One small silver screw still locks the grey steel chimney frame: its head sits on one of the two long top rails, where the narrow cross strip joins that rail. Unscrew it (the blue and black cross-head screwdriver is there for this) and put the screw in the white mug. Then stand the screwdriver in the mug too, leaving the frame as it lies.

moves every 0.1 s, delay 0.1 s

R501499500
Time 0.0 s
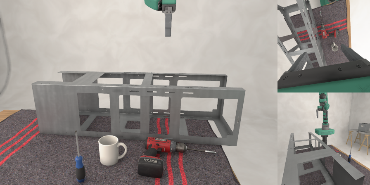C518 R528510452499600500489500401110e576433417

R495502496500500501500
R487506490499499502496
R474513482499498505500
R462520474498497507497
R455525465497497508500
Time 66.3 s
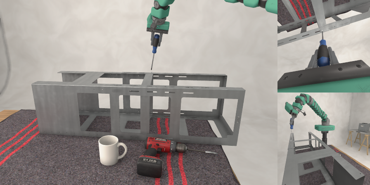C518 R523526541494590543402486516029e568465467

R502500499498518503500
R502500499499510501500
hold
R501500499499501500500
hold
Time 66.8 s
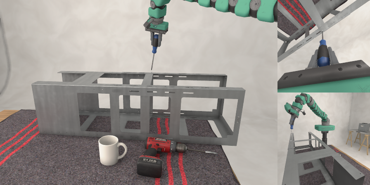C518 R523526540501591541410483540029e563471468

hold
hold
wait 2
R500498500
hold
hold
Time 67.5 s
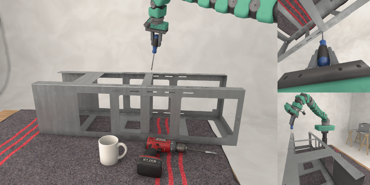C518 R523526540500591541410483540029e563472469

R500501502
R500504503
R500505502
R500502500
R500502500
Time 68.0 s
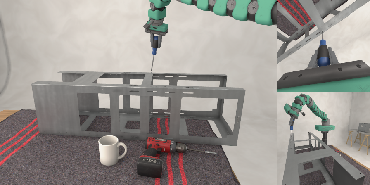C518 R523528541501591541410483540029e562474469

R500502501
R500501501
hold
hold
hold
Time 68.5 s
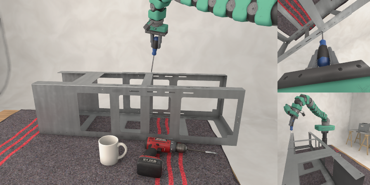C518 R523529541501591541410483540029e562475470

hold
R499501501501494499500
R498501501502487498500e510489500
R498500501503479497500
R499501501503473496500
R499501500503470495500
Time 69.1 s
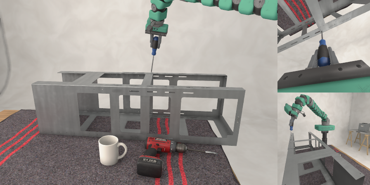C518 R522529542495590544403486518029e565471469

R499501500503470494500
R499501499503470493500
R499501500503469493500e516502505
R499500500503470493500
R500500500504470494500
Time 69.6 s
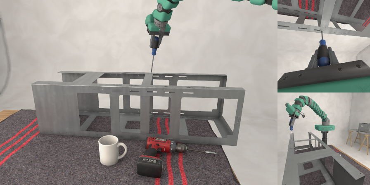C518 R521529541480588542407496464029e573465469

R499500500504470494500e518512510
R499500500504470494500
R500500499504470494500
R499500499505470494500
R500500499504471495500
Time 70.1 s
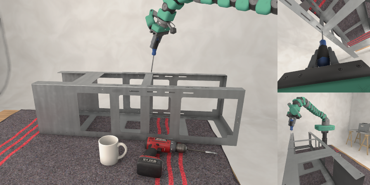C518 R520529541468589534439509421029e582471474

R499500499504470495500
R500500499504470495500
R500501499504471495500
R500500499504476495500
R500500499503481496500
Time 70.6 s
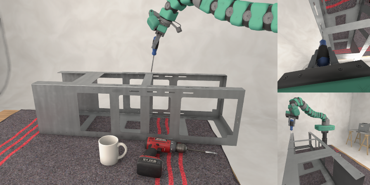C518 R520529540462590521489518402029e585483482

R500500500503488498500
R501500500502493499500
hold
hold
hold
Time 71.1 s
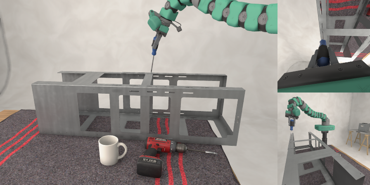C518 R519529539461591517505521402029e583483483

R501495501500500500505
R501488499
R501476497
R501468493500500499500
R499475483500501498500
R497487472499502498500
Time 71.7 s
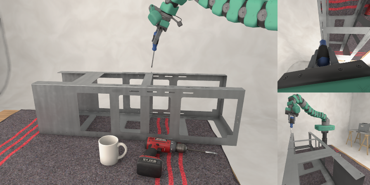C518 R520521538462591517505521402029e583476482

R497495467498502498500
R496497463497502497500
R494497454497502496500e500498479
R494497446497502496500
R493497438496503496500
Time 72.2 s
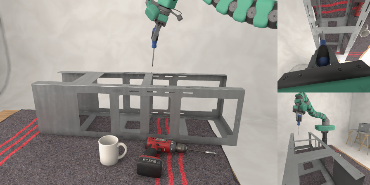C518 R518518519467593517502518402029e584476473

R492498436496504495500
R495499453496502496500
R498498477498501498500
R499499491e499495496
R497497489499499499500e501487496
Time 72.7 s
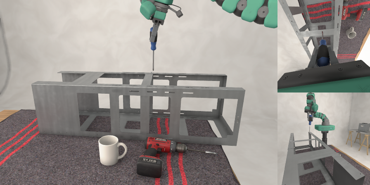C518 R515518494474596514499514401029e582475460

R498498489
R501499492499501500500
R500499492e507468488
R499499491e505458484
R501498491499502499500e502460481
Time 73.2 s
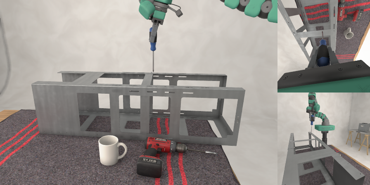C518 R514518489475596512500512401029e583470457

R502498491e500469480
R501498491e497476481
R501498491500501500500e496484484
R500498491e494487486
R500499490499500499500e493488485
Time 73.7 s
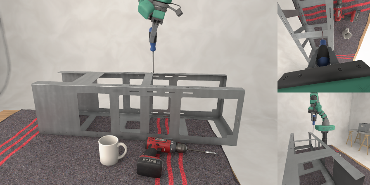C518 R513518484477597512498511401029e582455448

R499498491e492488484
R498498488500501499500e487486478
R499499481499502498500e484485470
R498498478e483486467
R498497478499501498500e483487468
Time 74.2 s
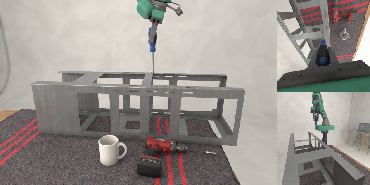C518 R513518477478597510497510401029e577448437

R498498477499502498500e484491471
R497498475499502498500e485493471
R497499462498502496500e481492461
R494499444497502495500e478492446
R492500433497503494500e478494441
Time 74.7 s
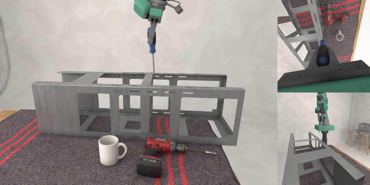C518 R511518463482598508494507400029e568443419

R492501433497504494500e481497446
R492507435497504495500e483499448
R492514434497504495500e487504452
R493524441497505496500e488509458
R494532448498505498500e488512461
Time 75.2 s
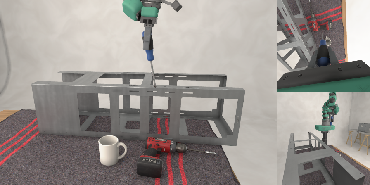C518 R507521428491599505487503401029e559442389

R494541454499505500500e490518465
R496546460500505501500e490523470
R496547468500505502500e490524474
R497546474500505502500
R497544477501505502500
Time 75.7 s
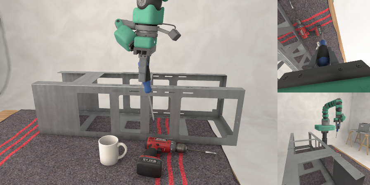C518 R504544405492600502478501403029e553452371

R497546476501505502500
R497550475501505502500
R497551474501505503500
R497552473501505503500
R497547478501504502500
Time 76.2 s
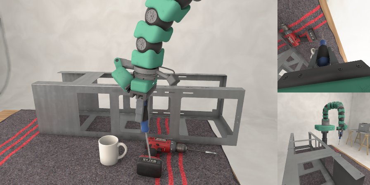C518 R502572391489599504468501405029e548468362

R498542484500503502500e473515503
R498533491
R501532496
R495521501
R489510505
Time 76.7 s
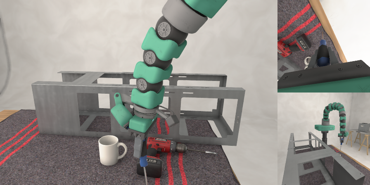C518 R501594384487599505464500407029e539479362

R483507507e488506520
R480504508e488505522
R479501509e492508522
R479500508
R480503508
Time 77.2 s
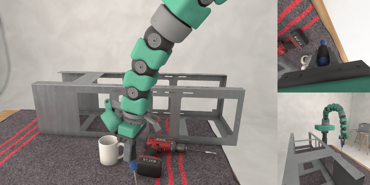C518 R492598387487599506464501407029e534484371

R478502509500500502500
R479501510501501503500
R479502509501500504500
R479504509501500505500
R480504509501500504500
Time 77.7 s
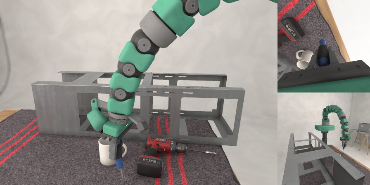C518 R480600392485599507464500407029e529488381

R481504507502500504500
R484504506502500504500
R492502504
hold
R501498500
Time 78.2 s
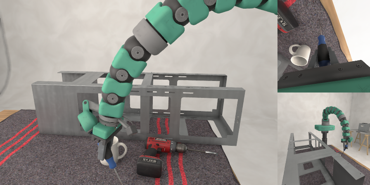C518 R472602395479597508463500407029e525493386

hold
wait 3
R501499499
hold
hold
hold
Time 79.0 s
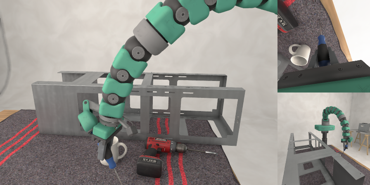C518 R472602395479597509463500407029e526493386

R493503503500500501500
R484507507501500503500
R478511509501500505500
R476512509502500506500
R475512510502500506500
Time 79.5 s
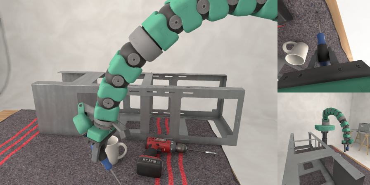C518 R465606398476596510463500407029e523498389

R476516509502500505500
R477516508502500506500
R479517508503500506500
R481519508503499506500
R480519507502499507500
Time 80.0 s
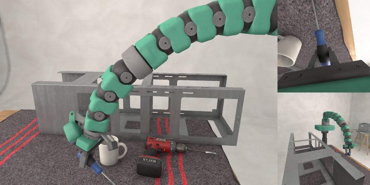C518 R452616403468594513463501407029e518512394

R484521506502500506500
R487520504502500506500
R491517504502500506500
R494515502502500505500
R495513502502500504500
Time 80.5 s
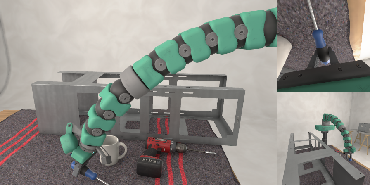C518 R445627406460590516463500407029e517526395

R496511501
R499506500501500502500
hold
hold
hold
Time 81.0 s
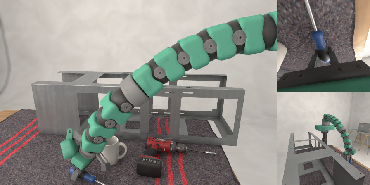C518 R444631406457589517463500407029e516532394

R501499500500500500510
R501499500500500500509
hold
hold
R501498500500500501508
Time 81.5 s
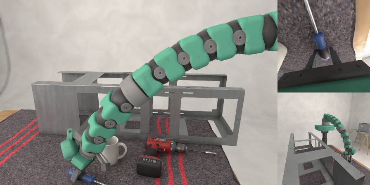C518 R444632406457589517463500407038e516532394

hold
hold
hold
hold
hold
hold
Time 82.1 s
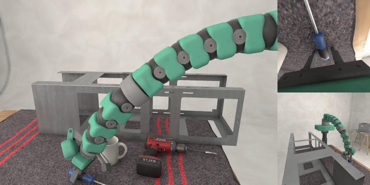C518 R444631406457589517463500407046e516532394

R500498500
R499498501
hold
hold
hold
R505490498
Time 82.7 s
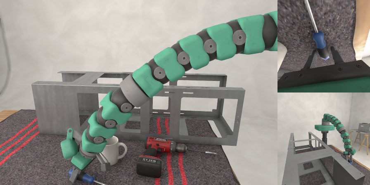C518 R444631406457588517463500407046e516532394

R509481496500499499500
R512470496500497498500
R515464498500495497489
R517459503500489492500
R519456506500484488500
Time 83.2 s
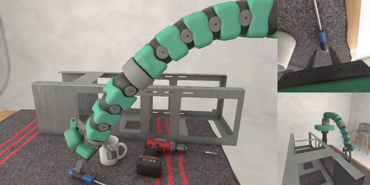C518 R450619405459590515469502405035e517518393

R520453508500480486492e517468526
R522447511501475485500
R523442516500472485497
R522440520501471486500
R519440526502471490500
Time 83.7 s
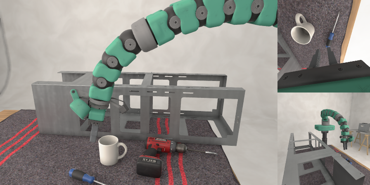C518 R461592412479598505512508401024e526498405

R517441530502471493500e519475529
R515442532503471495500e518480530
R515445535503472495500e517484529
R518449539503473495500e516484529
R521456546504474496500e518488530
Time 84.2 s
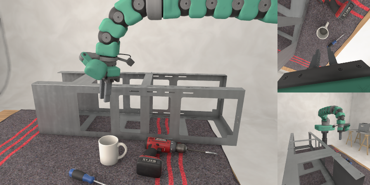C518 R470563429488599504561511422024e536485419

R523466551505475497500
R526477556506477497500
R527486559506480497500
R528494560506482498500
R528499561506484499500
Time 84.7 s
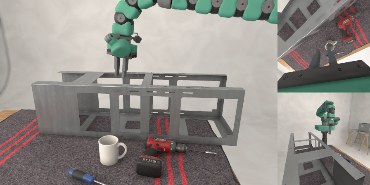C518 R483550458490599510588513455024e547479435

R529499561506484499500
R528499560506485499500
R528500560507485499500
R528500560507485499500
R527499560507484499500
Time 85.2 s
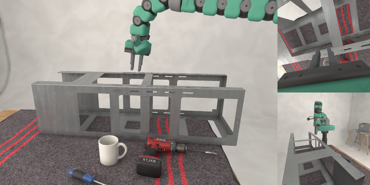C518 R498550491488598518598515485024e558480452

R527499561507484499500
R527499559506485499500
R527500559506485499500
R527501559507484499500
R525503556507485499500
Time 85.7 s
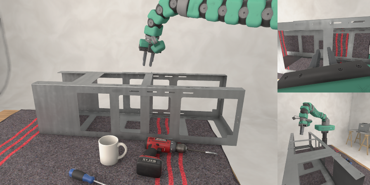C518 R512551524484596524598513516024e569485468

R520505548506488500500
R512512536504492500497
R504516521502496500497
R497514509502499500497
R497508502
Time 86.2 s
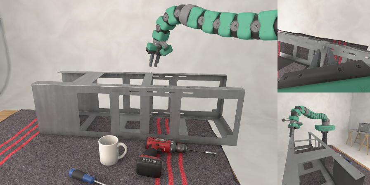C518 R519557544480594528594510532021e572497480

hold
R500499499500500500500
R500499499
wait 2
R499504502500500500497
R498509503500500500495
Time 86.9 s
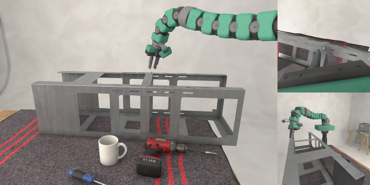C518 R518558544480594529594510532021e571498480

R498511503
R498508502
R499506503
R499505502
hold
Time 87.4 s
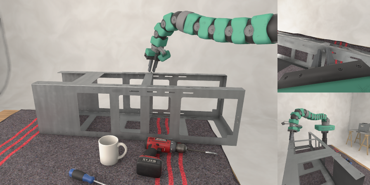C518 R517564546480594528594510532016e568503480

R501499501
hold
hold
R500499500
hold
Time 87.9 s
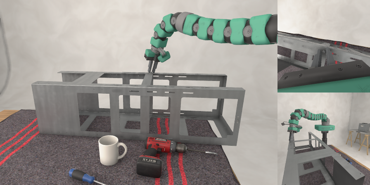C518 R517564546480594529594510532016e568504480

R499499500e498493500
hold
hold
hold
hold
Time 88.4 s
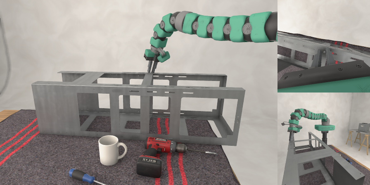C518 R517565546480594528594510532016e567502480

R501499500500500500496
hold
hold
hold
R501499500500500500497
hold
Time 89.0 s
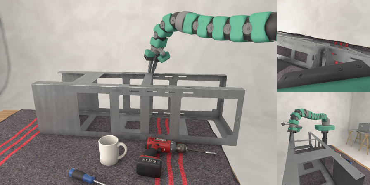C518 R517565546480594528594510532012e567502480

R500499500500500500497
hold
hold
hold
hold
hold
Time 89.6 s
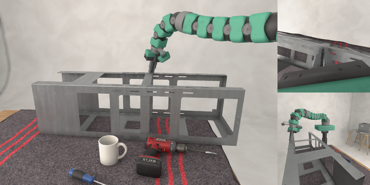C518 R517565546481594528594510532007e567502480

R500496500e499494499
R500495500e499491499
R499493500e497490499
R500491500
hold
hold
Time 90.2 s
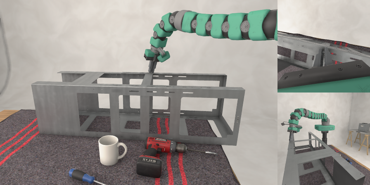C518 R517564546481594528594510532008e566500479

R500493499
hold
R501500500
hold
hold
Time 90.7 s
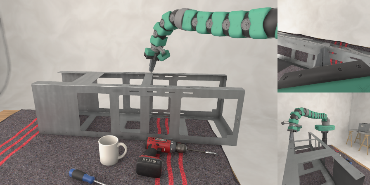C518 R517563546480594528594510532000e566498479

R502491498500502501514
R503485496499507502515
R503485496497520506500
R501495496494533510500
R501497498493540513500
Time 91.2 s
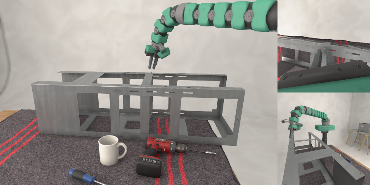C518 R518559545480594529597515518015e566490478

R501497498493543514500
R501498498493544513500
R500497497493543513504
R500497499493544514500
R501497499493545514505
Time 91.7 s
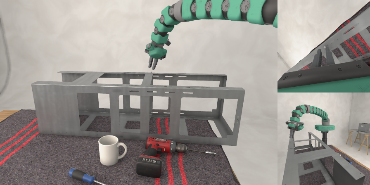C518 R518558544481593531574535443015e563484474

R501497498494544513500
R501498498494544513500
R500499500496544515500
R500501502498544515500
R500501501500544515500
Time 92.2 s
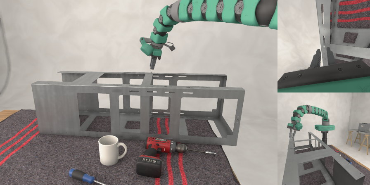C518 R518558544483592535497535406020e559487469

R500501502501544515500
R500500503501544515500
R501501503501544516500
R500502501501543515500e488524491
R499501501501543515500e489512496
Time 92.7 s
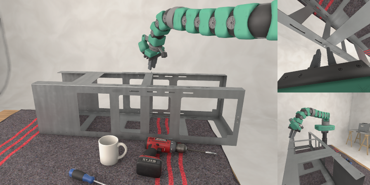C518 R518559545490589545422521442020e552498461

R501503501500542515500e491502502
R502502501500539514500e492498503
R501500500500530511500
R500499500500520507500e496509503
R501501500500510503500
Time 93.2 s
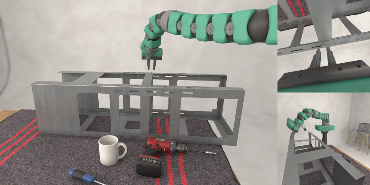C518 R517560545501587549400496509020e548502461

hold
R501499501
R500498500500500500500
hold
hold
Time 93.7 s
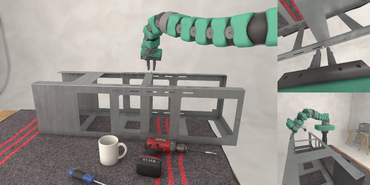C518 R517560545503587549402494518020e547504462

hold
hold
R501499499
hold
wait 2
R501503502500500500497e501498503
